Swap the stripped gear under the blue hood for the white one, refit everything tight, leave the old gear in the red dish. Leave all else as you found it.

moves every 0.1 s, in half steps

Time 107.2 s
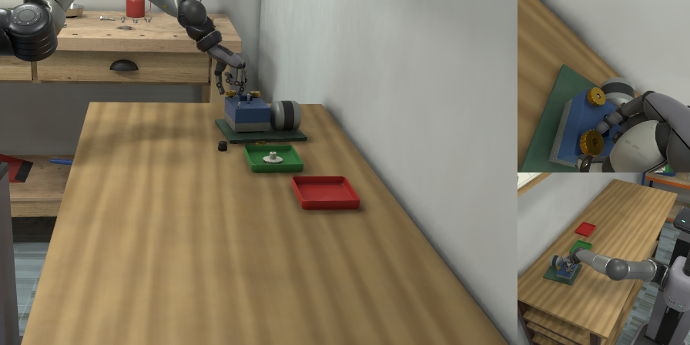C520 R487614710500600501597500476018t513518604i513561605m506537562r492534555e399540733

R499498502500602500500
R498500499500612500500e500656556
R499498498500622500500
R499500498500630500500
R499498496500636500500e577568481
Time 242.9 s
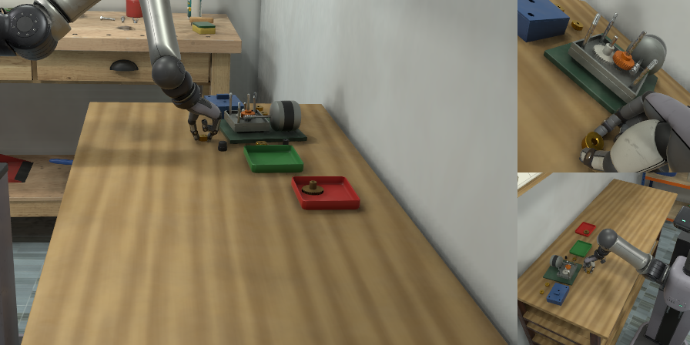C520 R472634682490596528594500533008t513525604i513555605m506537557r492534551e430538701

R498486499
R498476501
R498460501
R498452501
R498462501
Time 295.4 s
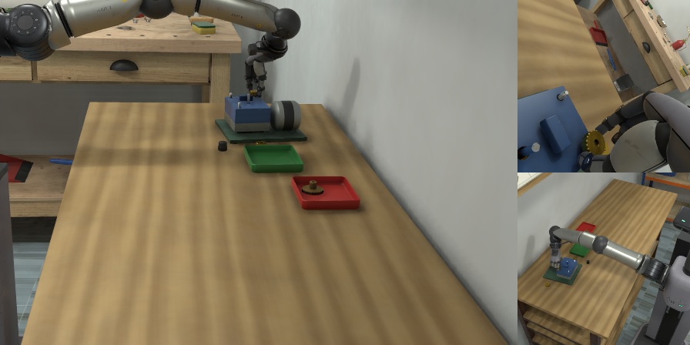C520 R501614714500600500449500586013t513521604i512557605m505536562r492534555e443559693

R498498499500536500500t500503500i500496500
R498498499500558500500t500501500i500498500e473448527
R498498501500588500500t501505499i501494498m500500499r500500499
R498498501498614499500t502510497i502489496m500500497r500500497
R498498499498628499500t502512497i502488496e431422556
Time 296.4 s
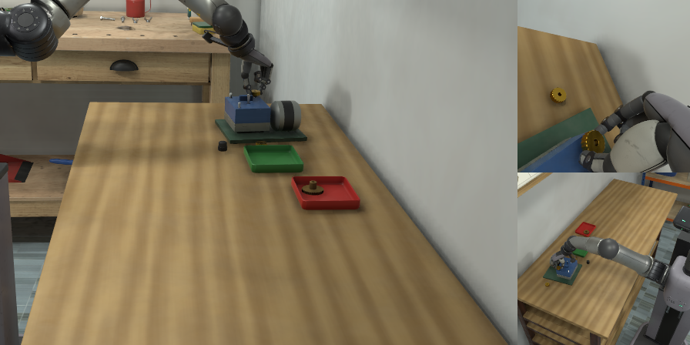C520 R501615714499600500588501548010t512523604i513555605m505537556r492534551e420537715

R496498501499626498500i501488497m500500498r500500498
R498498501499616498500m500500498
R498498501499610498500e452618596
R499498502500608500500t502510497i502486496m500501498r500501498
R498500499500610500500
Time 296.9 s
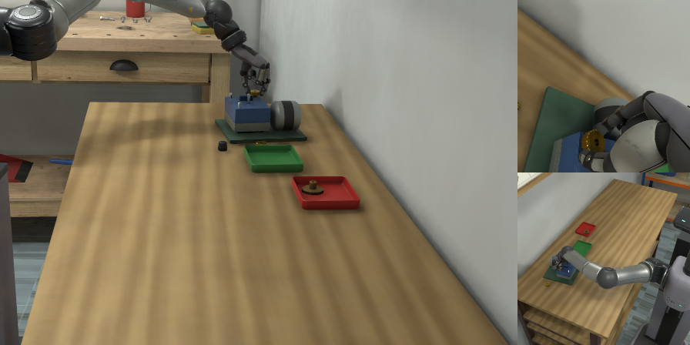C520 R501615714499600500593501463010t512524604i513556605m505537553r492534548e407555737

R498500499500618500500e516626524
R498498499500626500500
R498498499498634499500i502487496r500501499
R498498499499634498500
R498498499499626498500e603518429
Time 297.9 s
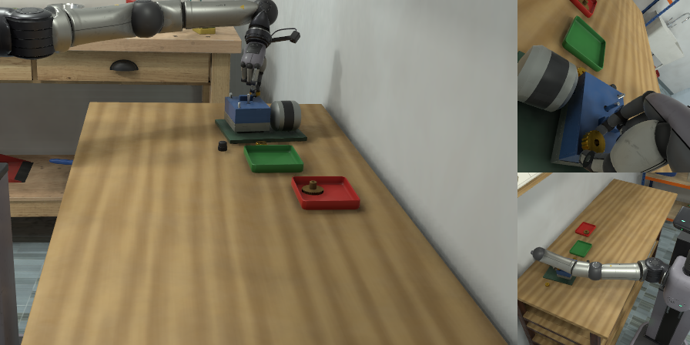C520 R501615714500600499473499404011t512523604i513555605m505538553r492536547e433575721

hold
R498498501502500501500
hold
hold
hold
R498498501500494500500t501506499i501493499
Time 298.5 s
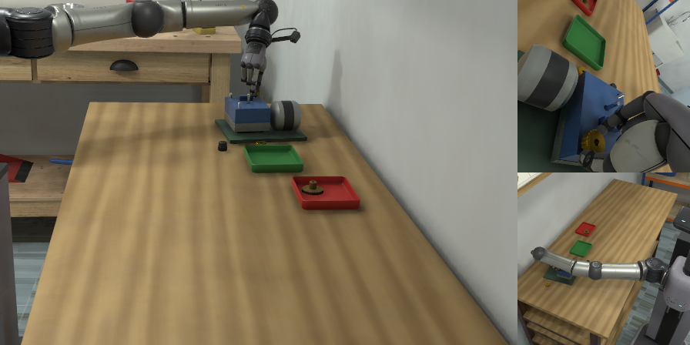C520 R501615714500600500473500404011t513524604i513556605m505538553r492536547e433575720

R498498501500484500500t500501500i500499500
R498498501500452500500t500499500i500501500
R498498501500418500500t500497500i500502500e415512581
R496498501501390498500t500496500i500503500
R496498499501372498500e395496577
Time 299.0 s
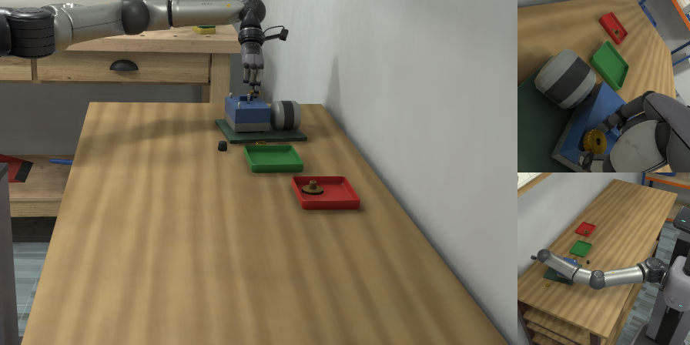C520 R501615714499600501514501401015t512521604i512560606m505538553r492536547e421576732

R497498497501364498500
R497496495499364498500
R495496494497370497500e455400505
R495496494497380497500t500499500m500499504r500499504
R497498495497388497500m500498506r500499505e510366447
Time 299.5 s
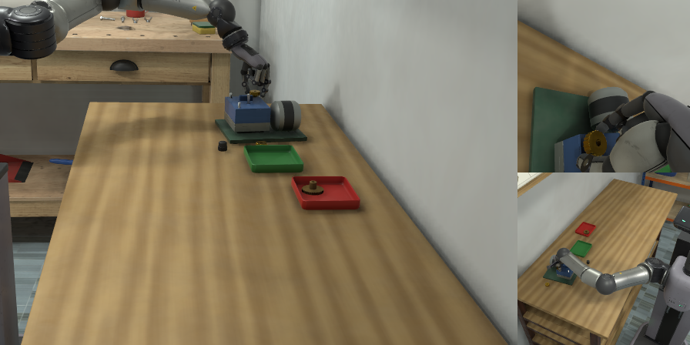C520 R501615714499600501591501458017t512519604i512561606m505537554r492535547e407560739

R499498498499392498500m500499506r500500506
R499498498498394499500m500500505r500499505e549384400
R497498497498392499500m500501503r500499504e559414395
R497498497498382499500m500500502
R498498499501368498500m500500502e577476396
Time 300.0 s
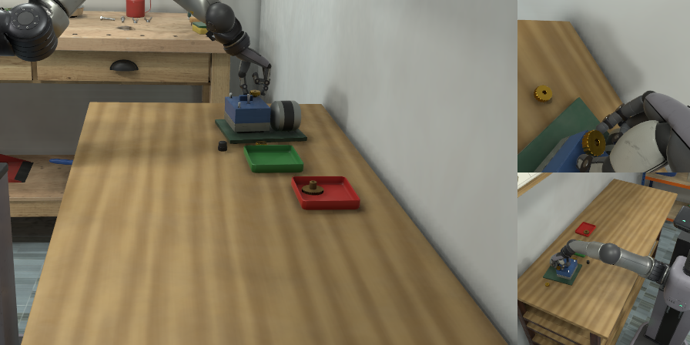C520 R501615714499600500592501538018t512519604i512561606m505536561r492534555e417536718

R500498500501360498500
R500500500501356498500
R498500499500354500500e585556425
R497500497500356500500
R497498497500366500500
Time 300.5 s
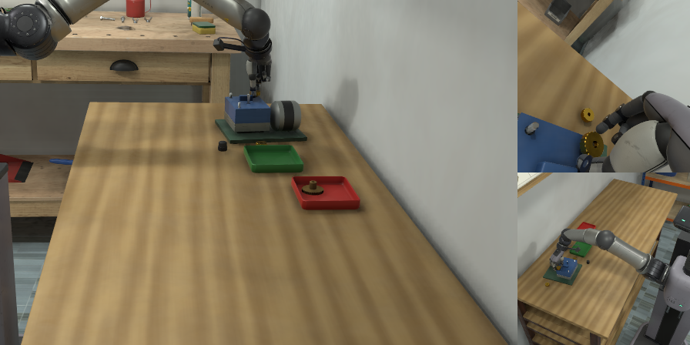C520 R501615714500600500510500600018t512518604i512561606m505536562r492534555e434543699

R496500499500378500500
R496498499500402500500
R497498497500440500500
R497496497500474500500
hold
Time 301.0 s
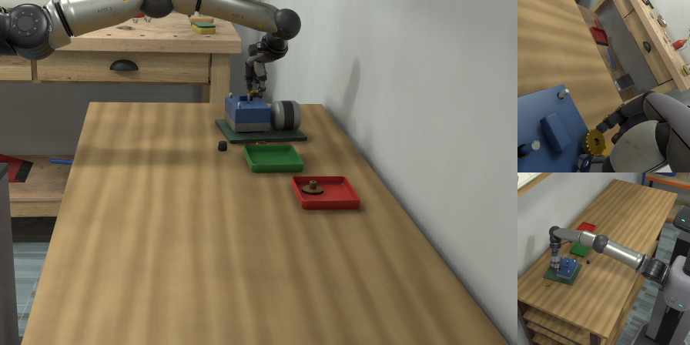C520 R501615714500600500447500585018t512518604i512561606m505536562r492534555e443559692

hold
hold
Rt500504500i500493499
R498498501500502500500
R498498501500508500500i500494500
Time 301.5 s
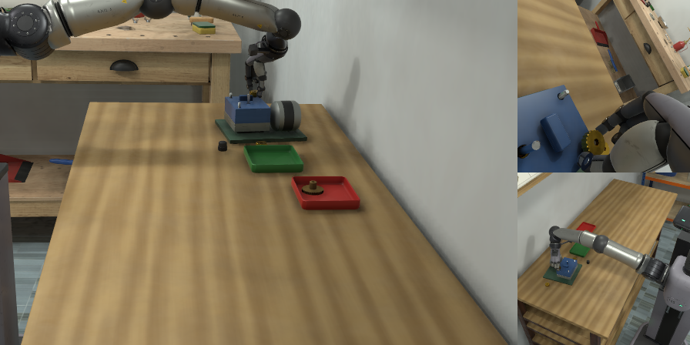C520 R501615714500600500447500585013t513521604i512557605m505536562r492534555e444559692

R498498501500516500500t500503500i501500500
R498498499500536500500i500497499e485466516
R496498499500558500500t500507499i501492498m500500498r500500499
R496498501500588500500t501511497i501488496m500500497r500500497
R498498501500614500500t502511497i502488497
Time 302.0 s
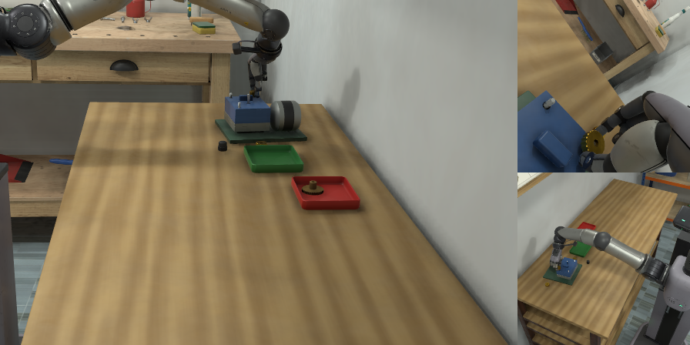C520 R501615714500600500485500599011t511522604i513554605m505536560r492534553e439549696

R498498499500628500500t503513497i502488497m500500497e433420549
R498498499500634500500m500500497r500500498
R496498499498634499500r500500498
R496498499498634499500m500500497r500500498e421470581
R496498499498634499500
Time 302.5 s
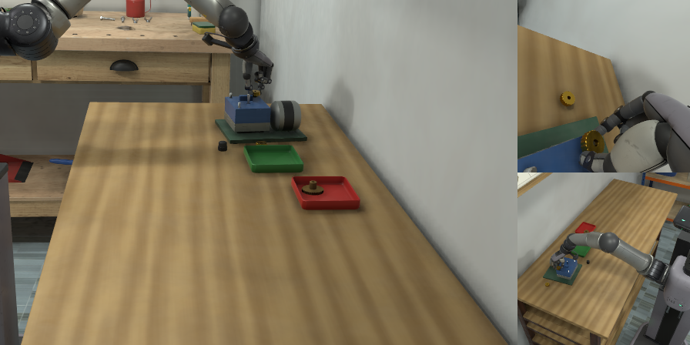C520 R501615714500600500576500565010t512523604i513555605m506536556r492534550e424535708

R496500499498634499500m500500497r500500498
R496498501500626500500e429560617
R498498501501616498500
R498500501498610499500t503511497m500501499r500501499
R498500501498610499500
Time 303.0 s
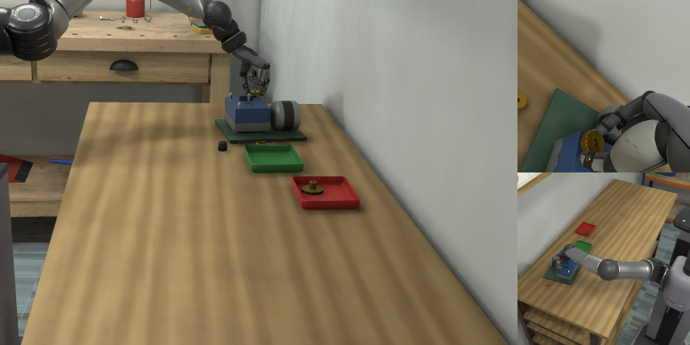C520 R501615714499600501598501479010t512524604i513555606m506537553r492534548e409548732

R498500501498614499500e488648559
R498500501500622500500i501487496r500501499
R498500501499628502500
R498500501498634501500e576576469
R498498499498634501500
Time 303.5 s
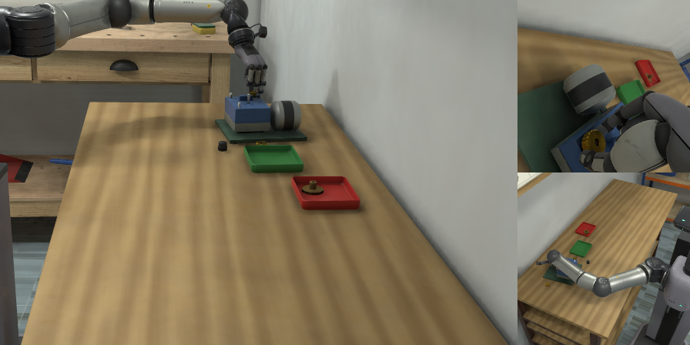C520 R501615714500600501540501409010t512524604i512556606m506537553r492535547e413573738

R498500499498626501500
R498500501499616502500
R498498499499588502500
R496498499499552502500
hold
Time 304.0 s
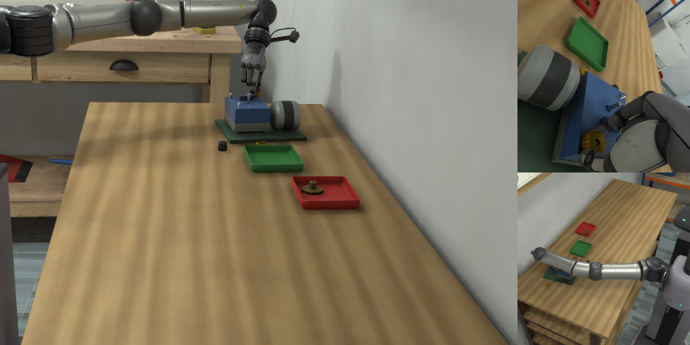C520 R501615714501600500474500404010t512524604i512556606m506537553r492535547e432574722

hold
hold
hold
R498498499500494500500t502505499i501493499
R498498499500484500500t499500500i500501500
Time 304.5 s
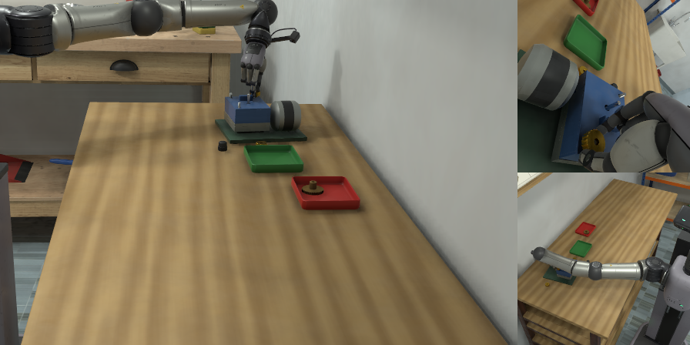C520 R501615714500600500475500403011t513524604i512556606m506537553r492535547e433574721

R498498501500452500500t500499500i500502500e453512553
R498498499500418500500t500497500i500503500
R498498501500390500500t500496500i500503500
R496496499500372500500t500496500i500503500e396486573
R494498498498364499500
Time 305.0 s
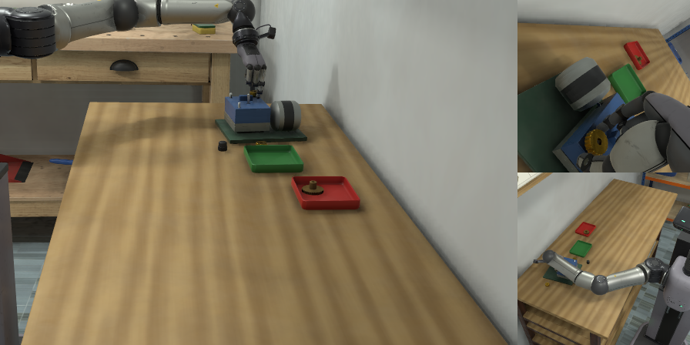C520 R501615714499600502543502410017t513519604i512561606m506537553r492535547e417574736

R495496494499364498500t500499500e428436532
R497496495499370498500m500499504r500499503
R497496495499380498500t500499500i500499500m500499506r500499504
R497498497499388498500m500499506r500499505e513360441
R497498497499392498500m500500505r500499505
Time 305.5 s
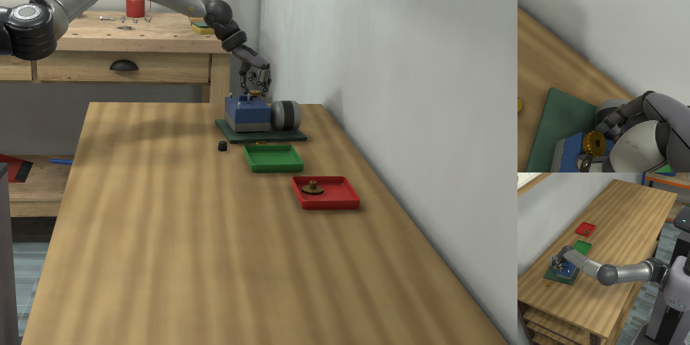C520 R501615714499600501598501482018t512518604i512561606m506536559r492534552e408552735

R497500497499394498500m500501503e550380390
R499500498499392498500m500500502r500500503
R499500498499382498500m500500502e568446385
R500498500501368498500
R498498499501358498500
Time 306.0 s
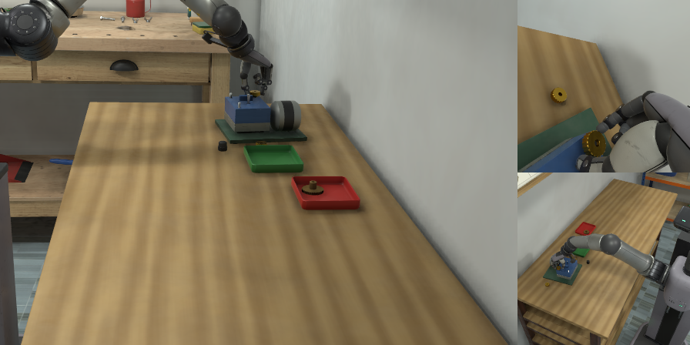C520 R501615714500600500576500565018t512518604i512561606m506536562r492534556e420534711

R498498499501356498500
R499498498500356500500e581560432
R496498499500358500500
R497500497500366500500
R497500497500378500500
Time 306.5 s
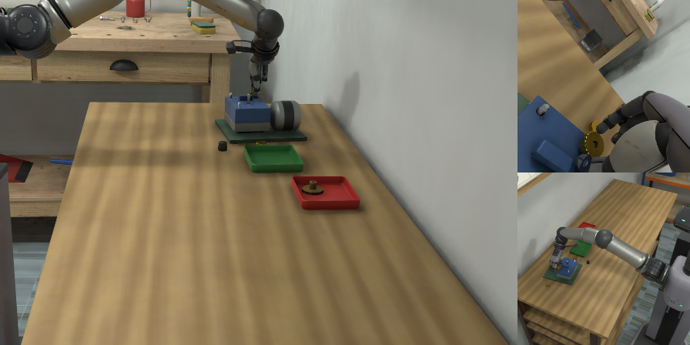C520 R501615714500600500480500598018t513518604i512561606m506536562r492534556e437546695

R497500497500400500500
R497498497500438500500
hold
hold
hold
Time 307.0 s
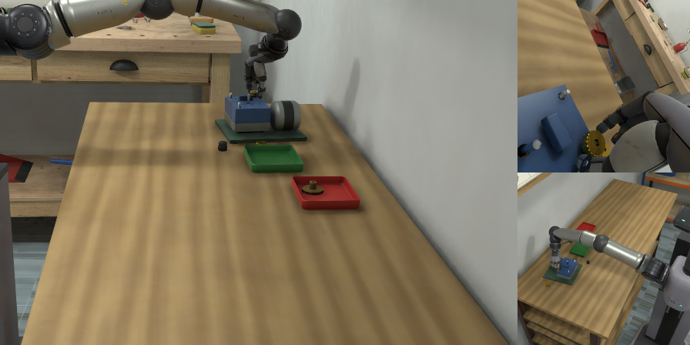C520 R501615714500600500446500584018t513518604i512561606m506536562r492534556e444559691

hold
R498498501500502500500t500504500i501493499
R498498501500504500500
R498498501500508500500t500504500i501493500
R498498499498516499500t500504500i500501500
R496498499498536499500t500502499i500498499
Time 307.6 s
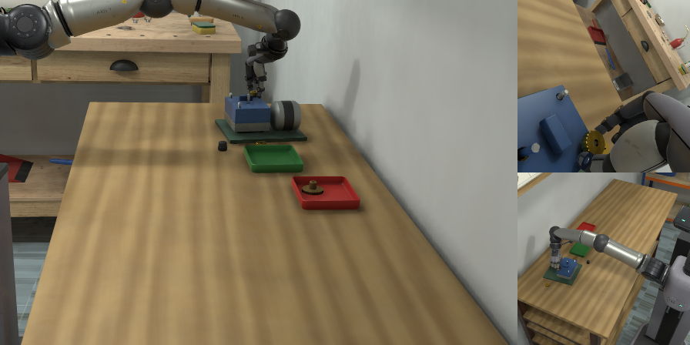C520 R501615714500600500450500587013t513521605i513556606m506536563r492534556e443558691

R498498499500558500500t501507498i501492497m500500498r500500498e471442520
R496498501501588498500t501511497i501487496m500500497
R498498499501612498500t502512497r500500497
R496496499500628500500m500500497
R496496499500634500500m500500497r500500498e428428553
